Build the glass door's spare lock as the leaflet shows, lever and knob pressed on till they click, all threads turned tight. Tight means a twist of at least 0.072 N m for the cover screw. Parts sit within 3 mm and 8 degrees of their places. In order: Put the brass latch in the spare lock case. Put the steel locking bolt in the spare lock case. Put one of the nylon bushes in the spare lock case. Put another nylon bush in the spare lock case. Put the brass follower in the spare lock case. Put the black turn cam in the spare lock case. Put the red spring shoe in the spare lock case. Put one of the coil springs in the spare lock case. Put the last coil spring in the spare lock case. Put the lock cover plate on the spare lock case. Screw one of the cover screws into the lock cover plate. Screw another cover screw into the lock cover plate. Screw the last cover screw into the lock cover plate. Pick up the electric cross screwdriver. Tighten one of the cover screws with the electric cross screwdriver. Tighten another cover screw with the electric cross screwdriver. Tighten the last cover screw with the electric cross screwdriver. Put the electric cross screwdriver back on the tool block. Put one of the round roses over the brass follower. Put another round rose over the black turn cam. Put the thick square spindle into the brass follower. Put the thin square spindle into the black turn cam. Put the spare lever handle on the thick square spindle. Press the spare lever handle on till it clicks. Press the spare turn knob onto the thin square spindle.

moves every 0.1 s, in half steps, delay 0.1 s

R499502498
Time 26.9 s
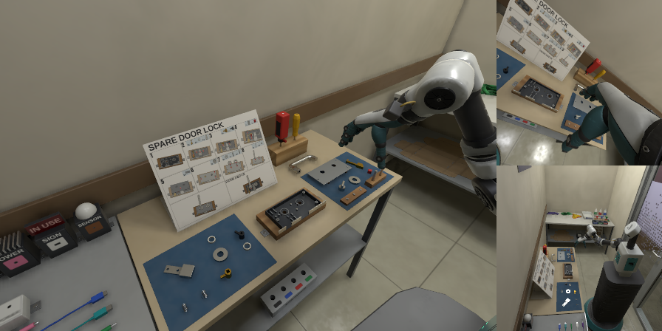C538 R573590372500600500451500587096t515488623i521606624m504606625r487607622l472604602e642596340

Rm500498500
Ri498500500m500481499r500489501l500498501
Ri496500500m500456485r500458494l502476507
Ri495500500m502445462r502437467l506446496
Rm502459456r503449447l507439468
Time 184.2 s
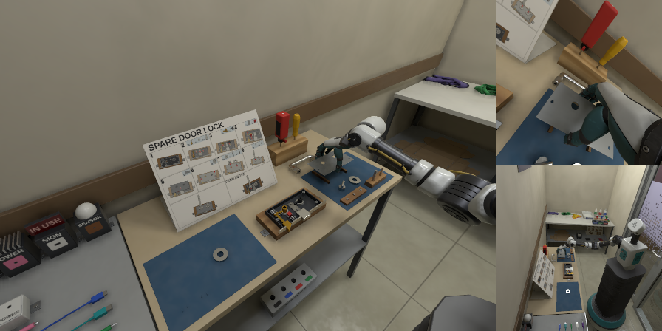C538 R577645434493600498443498582083t515499625i520597625m504596625r488597622l473590609e634611346

R429498416
R429500416
R429500416
R429500416
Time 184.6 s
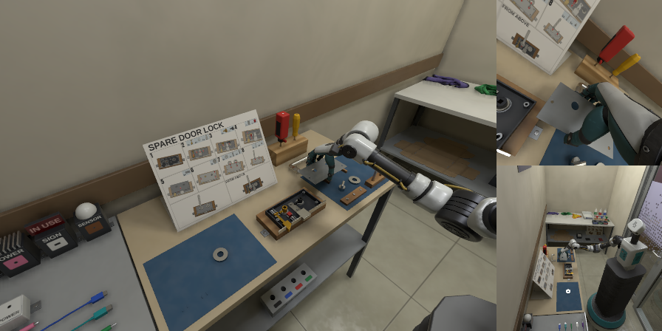C538 R563645417494600497442499581083t515499625i520597625m504596625r488597622l473591609e629620338

R430498418t499530499i501481501m500495500
R429500416
R429500416
R430500418500498500500
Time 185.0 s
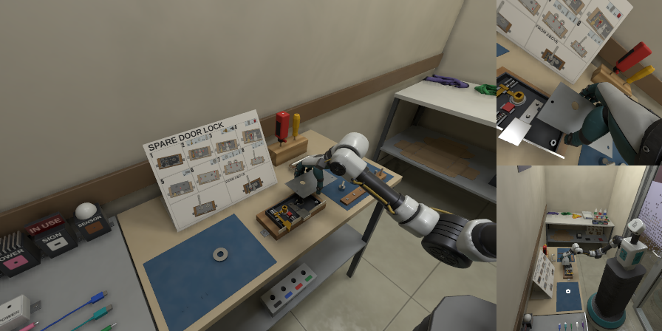C538 R550645402494600497442499581082t514499625i522597625m504596625r488598622l473591609e620626330

R430500418
R434502420
R448510439
R466518460t502529500i499482502l499503499
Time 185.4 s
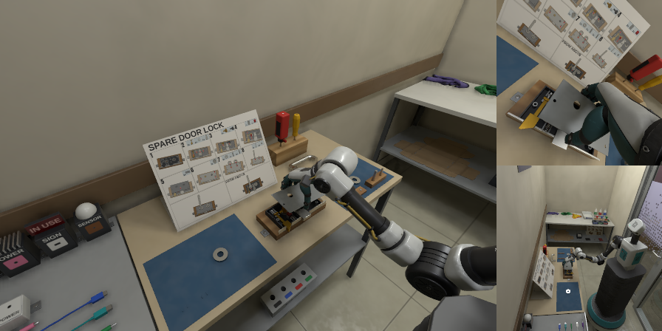C538 R537645385494600497441499581080t514500625i522596625m504593625r488598622l473591608e603632315

R486524481
R496522491
R500514497
hold
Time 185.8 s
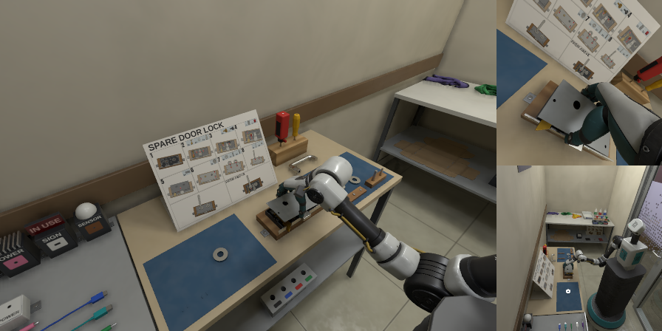C538 R534649382494600497441499581080t514500625i522597625m504593625r488597622l473593608e599634309

hold
R499500498
hold
Rt502528499i499480501m500498500
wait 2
R499506498497500490500t502523501i499485502m500500501
R499510498496502481500t502519501i499487502m500502500r500496500
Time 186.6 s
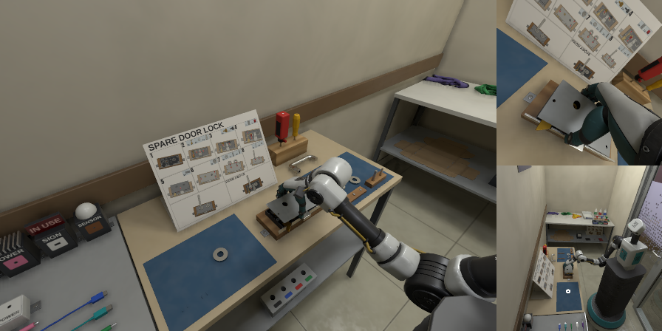C538 R534650382494600497441499581080t515500625i521596625m504593625r488597622l473593608e599634309

R499512498495502484500t502516501i499489502m500503500r500497500
R500512497t501514501i499489502
R503508498t500512501i500489502m500497501
R503506498t499511501
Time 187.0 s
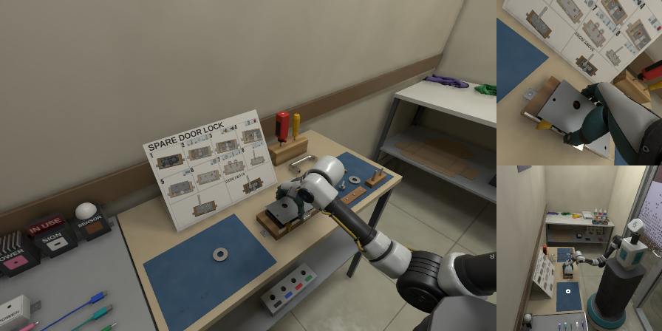C538 R534651382503600495442506581084t516499625i521598625m504598625r488597621l473593608e595632309

R500508497t499510501i500490501
R500508497m500497500r500497500
R500508497m500498500
R502508496t499511501
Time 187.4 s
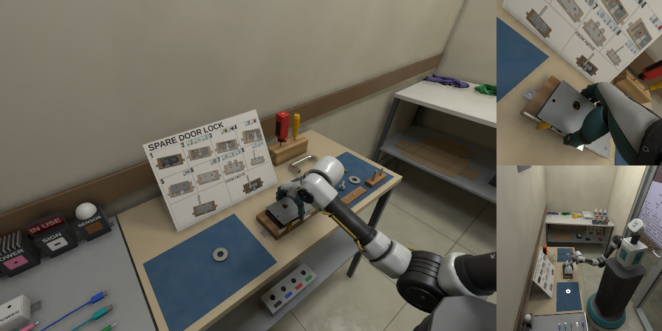C538 R534652382503600495442506581085t516497624i521597625m504598626r488597621l473593608e595632309

R502510496
R502512496t499511501
hold
R502512496i500492501
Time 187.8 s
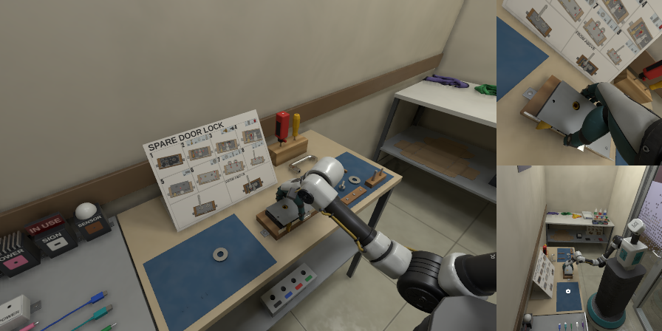C538 R534652382503600495442506581086t515497624i521597625m504598626r488597621l473593608e595632309

hold
hold
hold
R500504497
R500500497
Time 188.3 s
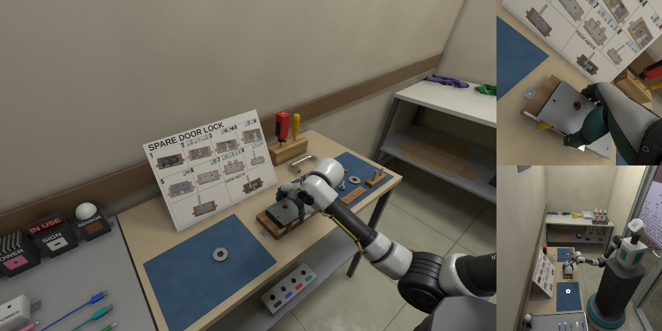C538 R534653382503600495442506581086t515496624i521597625m504598626r488597621l473593608e595633309

R500496497
R499494496
hold
hold
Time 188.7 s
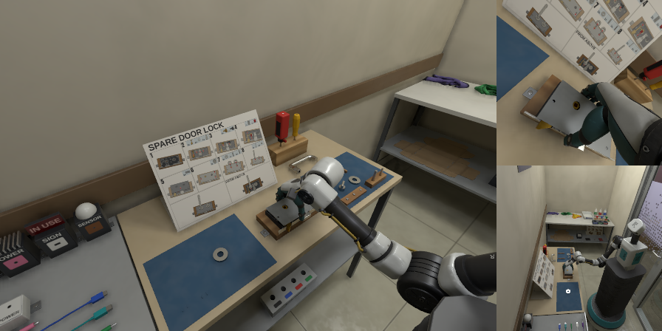C538 R534653382503600495442506581086t515497624i521597625m504598626r488597621l473593608e595633309

R499498498
R499500498
R500502497
R500504497
R500506497t501511502
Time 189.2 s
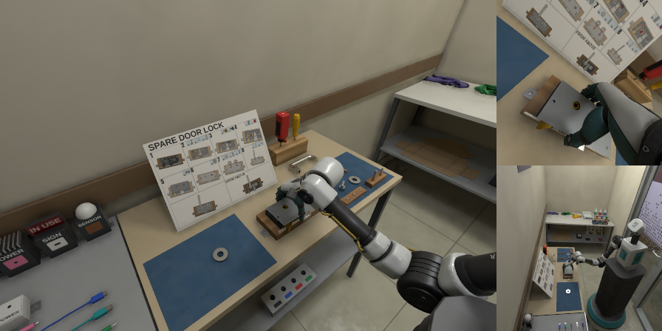C538 R534653382503600495442506581086t514497624i521597625m504598626r488597621l473593608e595632309

hold
R499508496
R499510496
hold
R500508497
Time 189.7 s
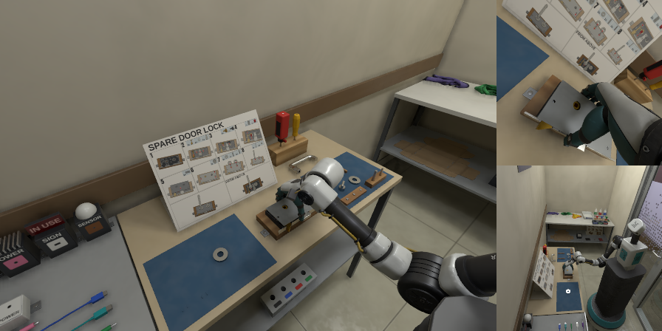C538 R534653382503600495442506581086t515496625i521597625m504598626r488597621l473593608e595633309

hold
hold
R500504497
R500500497
R498496497
R498494497
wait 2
